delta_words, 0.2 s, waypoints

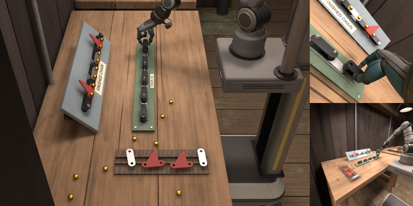R -40 923 1407, -1 100 0, -100 -1 0, 10, tips 13 23 104, 13 53 105, 5 38 53. Base. Camera 984, 0 67 74, 100 0 0

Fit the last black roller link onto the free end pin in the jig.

R down 15 close 10t501513497i502488496m500500500
